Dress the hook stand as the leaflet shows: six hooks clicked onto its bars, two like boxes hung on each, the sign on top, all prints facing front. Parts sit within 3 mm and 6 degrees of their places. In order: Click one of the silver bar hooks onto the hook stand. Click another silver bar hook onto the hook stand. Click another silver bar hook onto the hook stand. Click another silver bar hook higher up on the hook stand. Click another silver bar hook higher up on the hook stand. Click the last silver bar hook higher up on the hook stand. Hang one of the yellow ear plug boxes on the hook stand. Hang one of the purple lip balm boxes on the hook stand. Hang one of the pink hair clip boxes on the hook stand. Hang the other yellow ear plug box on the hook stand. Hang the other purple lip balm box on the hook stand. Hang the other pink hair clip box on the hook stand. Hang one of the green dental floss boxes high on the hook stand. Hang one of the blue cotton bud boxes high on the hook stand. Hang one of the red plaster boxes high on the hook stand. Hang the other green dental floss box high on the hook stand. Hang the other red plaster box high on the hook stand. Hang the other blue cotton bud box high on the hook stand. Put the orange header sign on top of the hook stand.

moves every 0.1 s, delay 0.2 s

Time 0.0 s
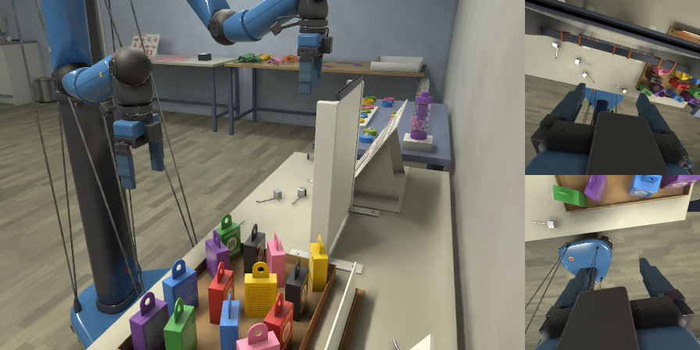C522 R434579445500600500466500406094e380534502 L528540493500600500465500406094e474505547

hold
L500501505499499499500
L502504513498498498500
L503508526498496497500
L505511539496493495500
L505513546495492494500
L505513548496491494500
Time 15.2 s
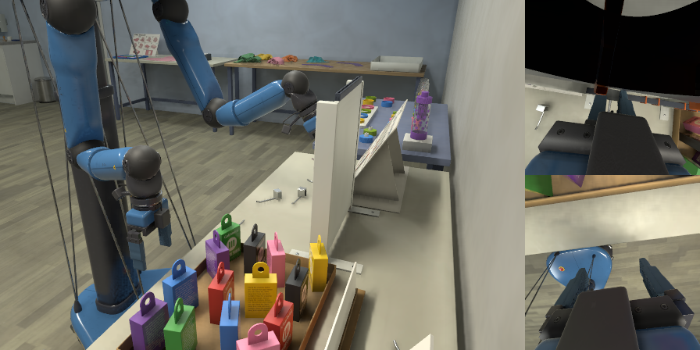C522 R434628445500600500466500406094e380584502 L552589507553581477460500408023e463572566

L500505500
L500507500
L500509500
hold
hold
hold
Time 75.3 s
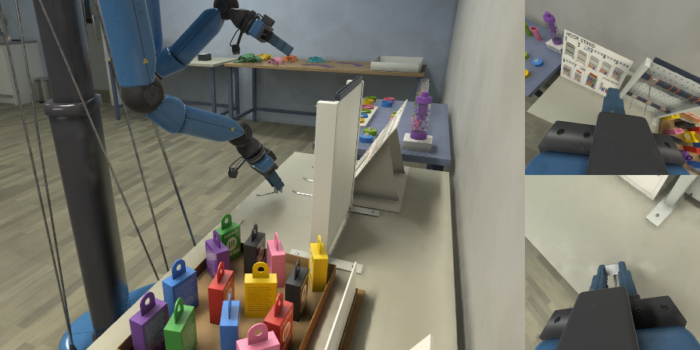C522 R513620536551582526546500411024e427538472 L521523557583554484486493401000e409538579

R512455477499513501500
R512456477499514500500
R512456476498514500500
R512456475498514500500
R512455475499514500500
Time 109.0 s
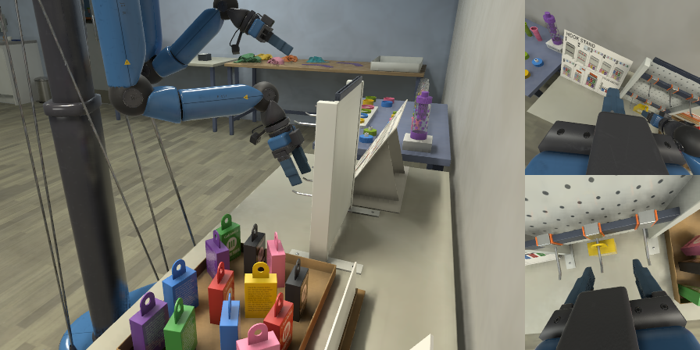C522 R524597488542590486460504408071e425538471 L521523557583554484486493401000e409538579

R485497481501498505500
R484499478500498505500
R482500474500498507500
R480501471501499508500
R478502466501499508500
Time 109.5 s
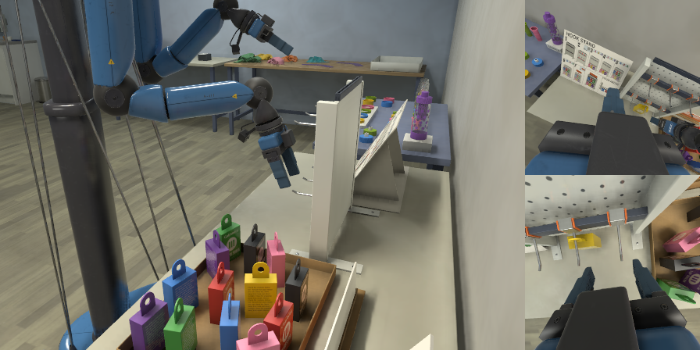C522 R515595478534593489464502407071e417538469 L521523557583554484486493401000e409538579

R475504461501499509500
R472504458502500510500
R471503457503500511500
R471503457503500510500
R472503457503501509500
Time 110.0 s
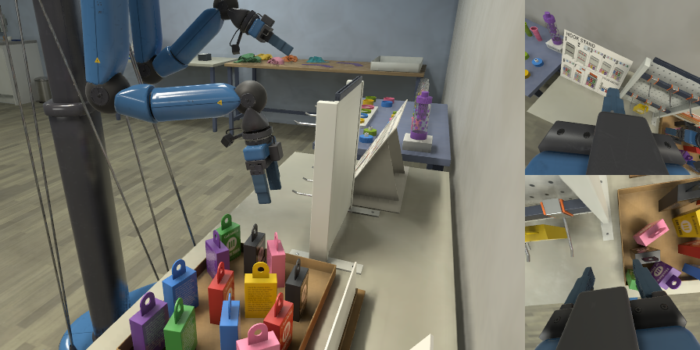C522 R499597455516599495466500406071e412537473 L521523557583554484486493401000e409538579

R471503458504501508500
R471503458504500507500
R471502458503500504500
R472501457502501500500
R471501457501502497500
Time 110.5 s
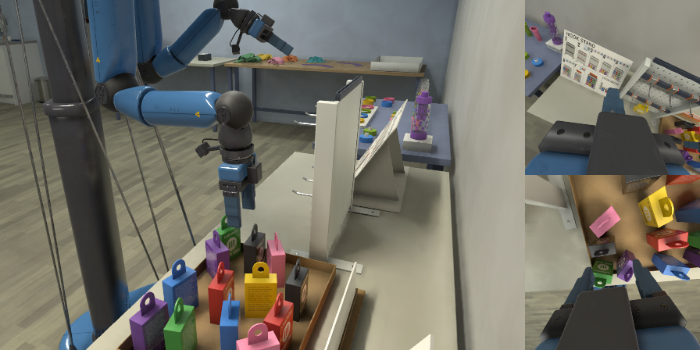C522 R485598434504600503466504406071e415537477 L521523557583554484486493401000e409538579

R471501458500502495500
R471500458497502492500
R472500457495503490500
R471499457493504488500
R471498457491505487500
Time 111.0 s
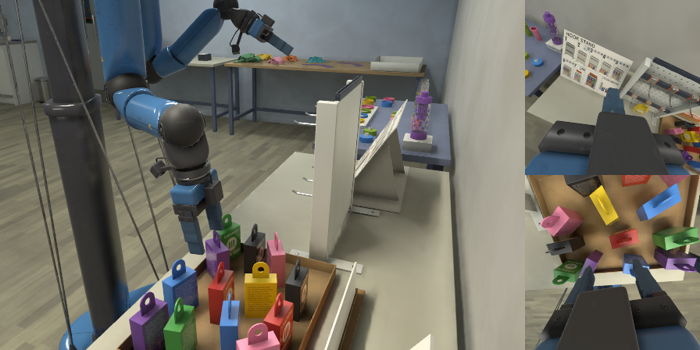C522 R467599409517598502463508407071e421538479 L521523557583554484486493401000e409538579

R470499458489506487500
R471500459489507487500
R474502465490506489500
R479505472492504492500
R487507482495503495500
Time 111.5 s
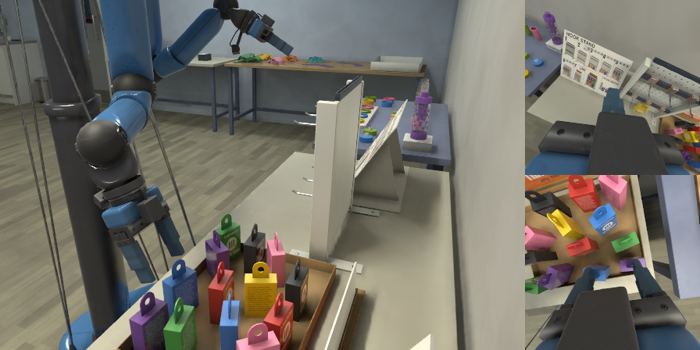C522 R452598388540590482455502411071e425538478 L521523557583554484486493401000e409538579

R494507490497502497500
R498504496
R499501499
hold
hold
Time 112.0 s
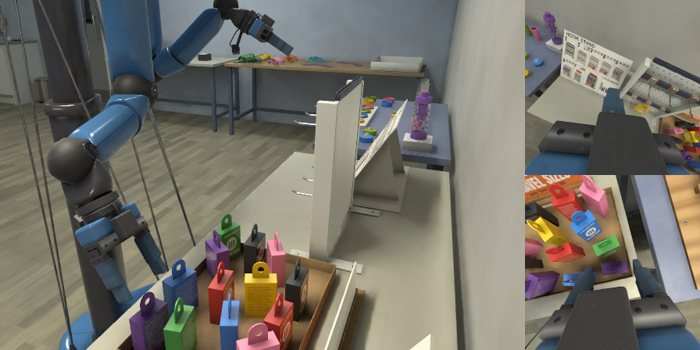C522 R448601382544587477453500412071e425538475 L521523557583554484486493401000e409538579

hold
R501512499500502500500
R502525499500503500500
R502530499500502500500
R501530499500502500500
R500524500
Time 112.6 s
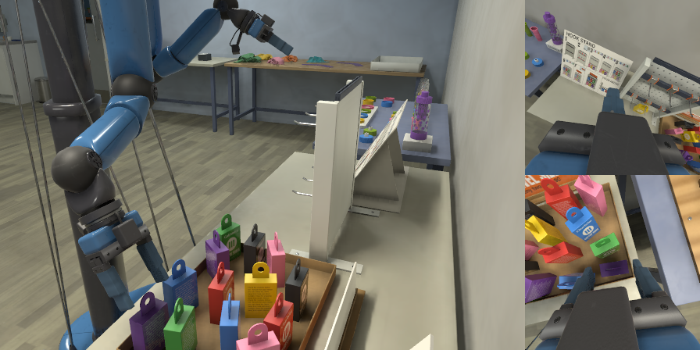C522 R448608382544587476451500413071e425538474 L521523557583554484486493401000e409538579

R500516501
R500507500
R500502500
hold
R500499500500500500483
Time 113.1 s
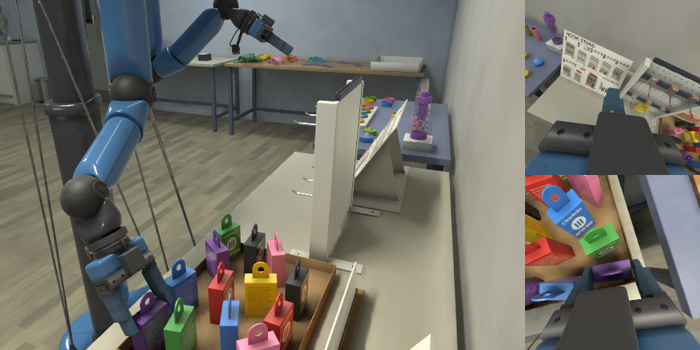C522 R449618382543587475449501414071e425538471 L521523557583554484486493401000e409538579

hold
hold
hold
hold
hold
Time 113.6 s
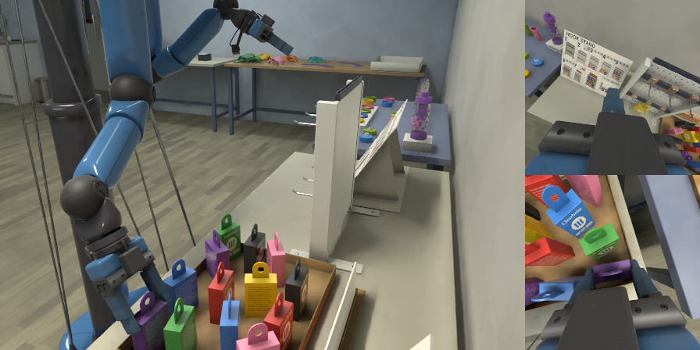C522 R449618382543587475449500414061e425538471 L521523557583554484486493401000e409538579

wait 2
R500491500
R500481500500500501500
R502471503500499503500
R505464506499497506500
R510460509499498510500
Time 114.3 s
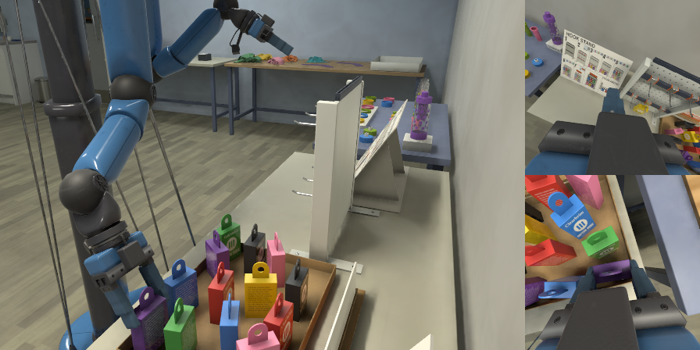C522 R449614382543587475449500414060e425538473 L521523557583554484486493401000e409538579

R517459513501500511500
R527465518504503507500
R534474524507505503500
R535483531509504504500
R533489537510501506500
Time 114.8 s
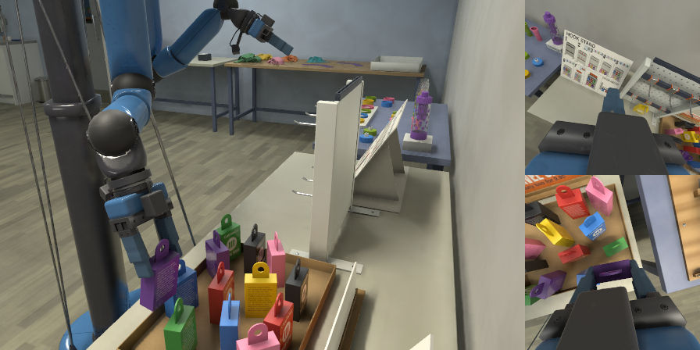C522 R456593388529593476450494414060e423538480 L521523557583554485486493401000e409538579

R530493541510499507500
R528494543509499509500
R527496544506498509500
R526498544503498508500
R525499545501498506500
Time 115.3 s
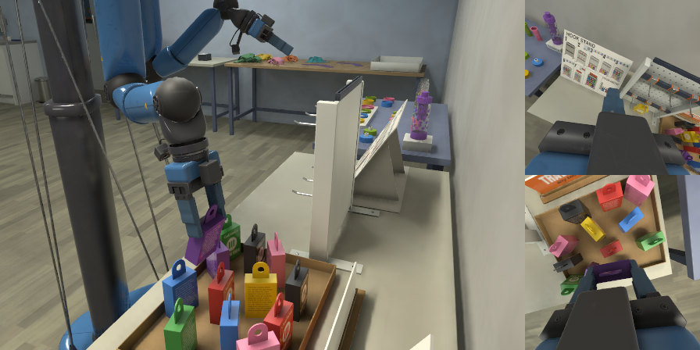C522 R475586411514599492448500415060e419538478 L521523557583554485486493401000e409538579

R523501545499498505500
R521505546498499503500
R518509547497500500500
R516512547496500496500
R516513547496499493500
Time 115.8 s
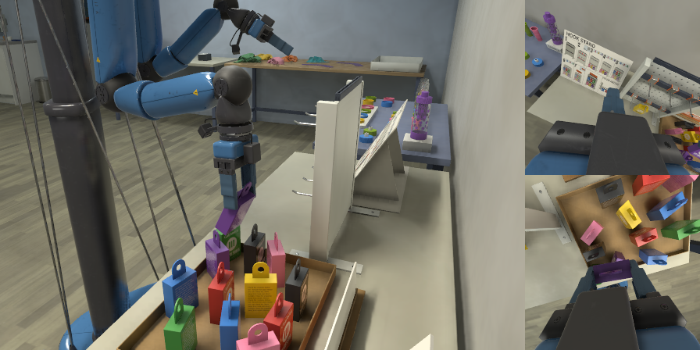C522 R488587435504599489450493414060e413537476 L521523557583554485486493401000e409538579

R516515547496498490500
R517517547496497487500
R518520545497496485500
R519522543497494484500
R520522539498493485500
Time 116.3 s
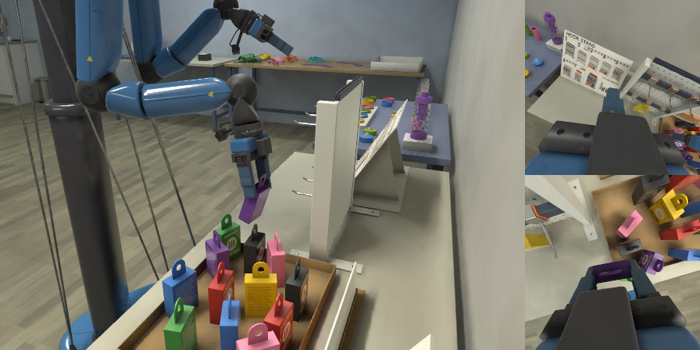C522 R498595460522596480451493413060e405536469 L521523557583554485486493401000e409538579

R521521533499493486500
R523517519499495491500
R523514506500497495500
R518510499
R511505497
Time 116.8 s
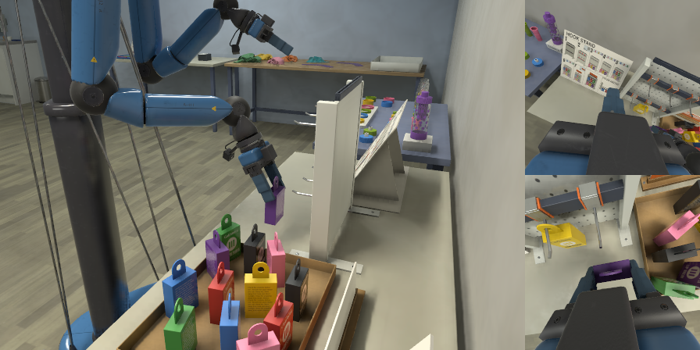C522 R510605476544587479459499409060e409537466 L521523557583554484486493401000e409538579

R505502498
hold
hold
hold
hold
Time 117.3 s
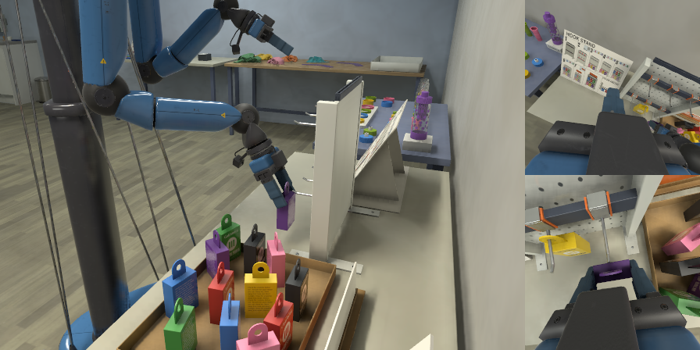C522 R514607475546587480459500409060e412537467 L521523557583554484486493401000e409538579

R505502498
R511504496500501499500
R515505494
R517504493
R519503492
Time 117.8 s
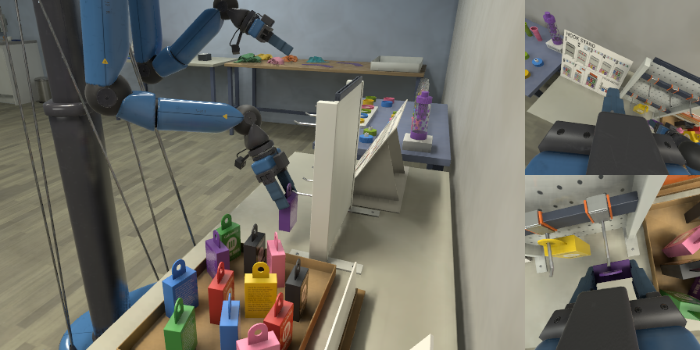C522 R517609474546586479459500409060e415538469 L521523557583554484486493401000e409538579

R521501491
R519500492
R515501493
R511502495
R506502498500500500511
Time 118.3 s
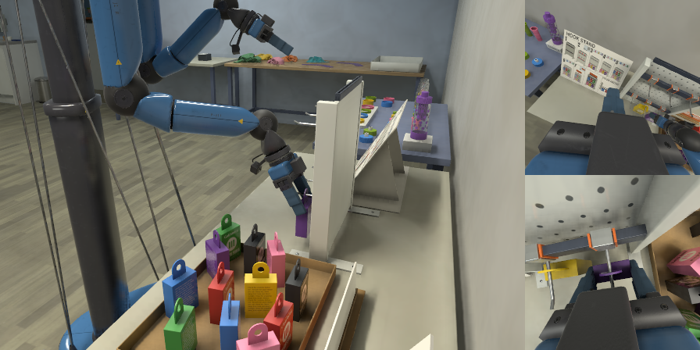C522 R527610469546586479459500409060e424538471 L521523557583554484486493401000e409538579

R502501499
hold
hold
hold
hold
hold
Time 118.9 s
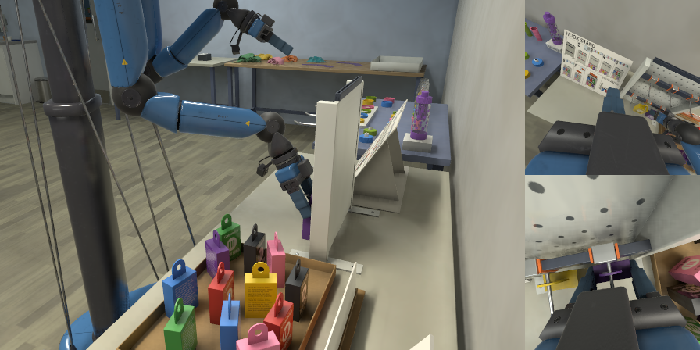C522 R530611468546586479459500409060e426538471 L521523557583554484486493401000e409538579

hold
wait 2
R500500500500500500483
hold
R500499500
hold
